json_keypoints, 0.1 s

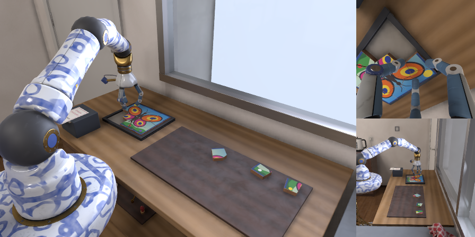R 563 353 49, 0 0 -100, 95 32 0, 51, tips 0 -34 147, 27 16 146, -31 17 147. Base. Camera -54 -512 576, 64 58 -51, 67 -74 -2
{"arm": {"points": [563.1, 352.6, 169.1, 529.6, 341.6, 49.0, 597.0, 364.7, 49.2], "thumb": [0.0, -33.9, 146.7], "index": [27.3, 15.8, 145.8], "middle": [-30.8, 17.3, 146.8]}, "base": [0.0, 0.0, 0.000]}

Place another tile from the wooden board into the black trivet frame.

{"arm": {"points": [563.7, 321.9, 178.5, 530.3, 309.5, 58.4, 597.6, 335.2, 58.6], "thumb": [0.0, -34.3, 146.6], "index": [28.3, 16.1, 145.9], "middle": [-29.9, 17.3, 146.9]}}
